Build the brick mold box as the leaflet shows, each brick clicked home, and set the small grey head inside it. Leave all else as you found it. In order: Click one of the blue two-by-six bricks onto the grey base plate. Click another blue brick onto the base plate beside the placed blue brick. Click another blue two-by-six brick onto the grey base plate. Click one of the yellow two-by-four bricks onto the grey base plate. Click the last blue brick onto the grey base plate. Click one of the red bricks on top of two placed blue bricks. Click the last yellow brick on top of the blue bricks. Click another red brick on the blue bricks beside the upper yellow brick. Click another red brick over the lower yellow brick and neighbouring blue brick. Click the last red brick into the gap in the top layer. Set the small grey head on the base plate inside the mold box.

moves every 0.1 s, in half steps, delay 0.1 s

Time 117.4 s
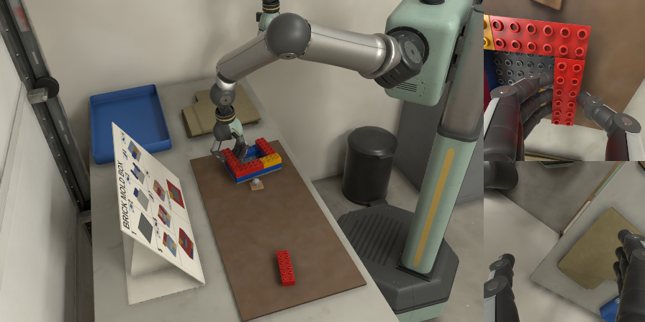C539 R518677621500600500447500415126t500425645i523574647m500574647r477574647e591590642 L479720525502600502410502457025t500523644i523481646m500481647r477480646e522602481

hold
Lt500483494i500510497m500510497r500509497
L502498501t500499500i500501500m500501500r500501500
Lt500501500i500499500m500499500r500499500
L502498501
Lt500500499i500499500m500499500r500499500
L502494501t500501500
L502478501t500505500i500495500m500495500r500495500
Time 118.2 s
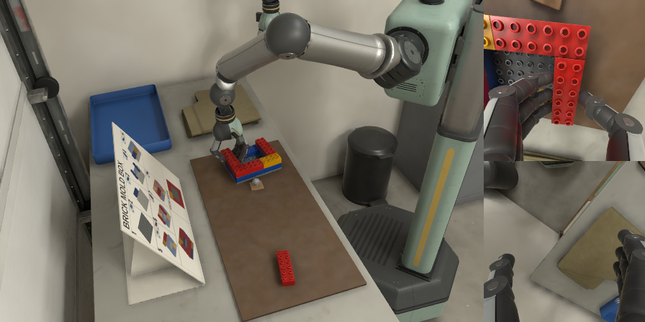C539 R518677621500600500447500415126t500425645i523574647m500574647r477574647e591590643 L479719525502600502410503457030t500526644i523479647m500478647r477478647e522602481

L498466499501500498500t500510500i500489499m500489499r500489499
L486468491502502494500t500510501i500489500r500490500
L472480483504502493500t500506501
L466496481504502493500m500497500
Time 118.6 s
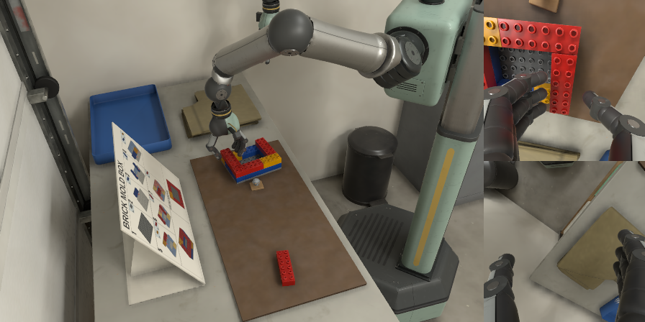C539 R518677621500600500447500415126t500425645i523574647m500574647r477574647e591590643 L474714523506600504410507458049t500535645i523468647m500468646r477468647e523600481

L467508483504502493500
L482520490
L497528495t500499500
L506534495
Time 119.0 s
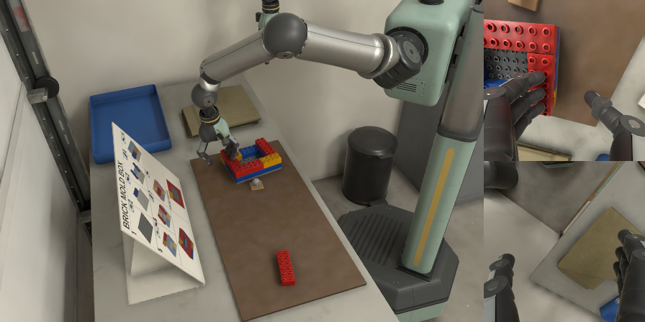C539 R518677621500600500447500415126t500425645i523574647m500574647r477574647e591590643 L471717521509599506410510459050t500535645i523467646m500467646r477467646e520603483

L509544492
L507544490
hold
Lm500498502r500498502
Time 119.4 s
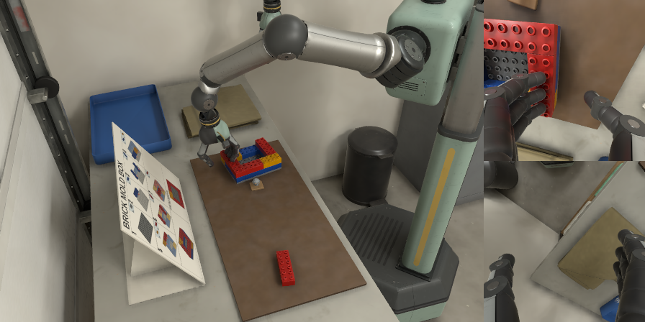C539 R519677622499600500447500415126t500425645i523574647m500574647r477574647e591590642 L471718521511599507410513459049t500535645i523468645m500468645r477468645e519605483

Li500498503m500498502r500498502
L507532492i500497503
L505502497493500510500r500498503
L507472498491500516500m500498503
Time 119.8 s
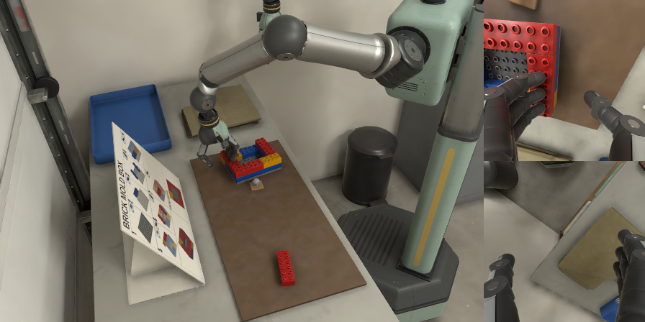C539 R518677621500600500447500415126t500425645i523574647m500574647r477574647e591590642 L471717521509599505410510459051t500535645i523466647m500466647r477467647e520604483

L519462472493502515500i500498503m500499501r500498502
L534464437497506510500i500500501m500501500r500500499
L548478406499508504500i500502499m500501499r500501499
L553490393499510502500m500501499r500501499
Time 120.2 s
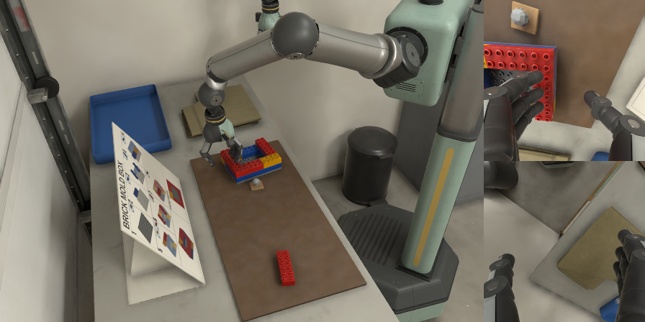C539 R518676621500600500447500415126t500425645i523574647m500574647r477574647e591590643 L476712508504600503408505462051t500535645i523466648m500467647r477466647e529600470

L554498389497510501500
L554500387497510501500
L556498388497512501500
L556496388497512501500e566480456
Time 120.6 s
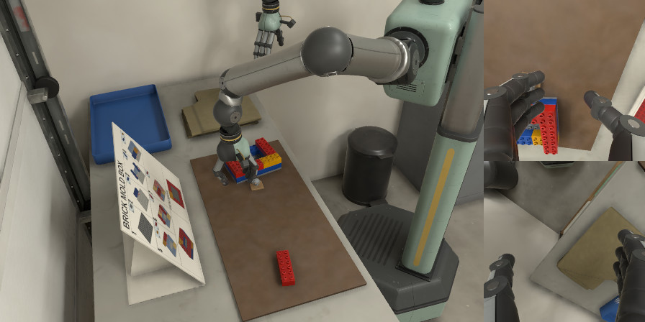C539 R518677621500600500447500415126t500425645i523574647m500574647r477574647e591590643 L487712484502600503405503469050t500535645i523467647m500467647r477467647e543601453

L558494384497510501500e563468474
L556496383497510501500
L554498387498510499500
L555498385498510499500
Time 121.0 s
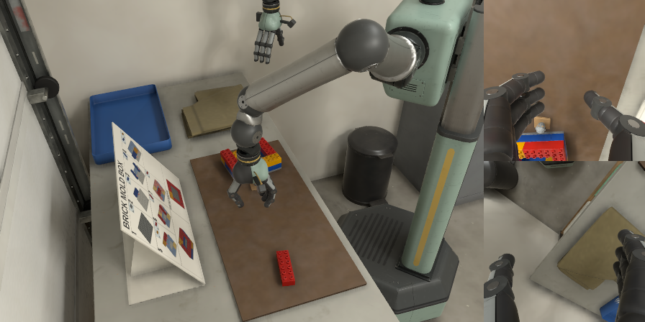C539 R518677621500600500447500415126t500425645i523574647m500574647r477574647e591590643 L500712456502600502403502478050t500535645i523467647m500467647r477467647e557593448

L554498387497510501500
L555496385497510501500
L554498389497510501500
L549504396497510501500
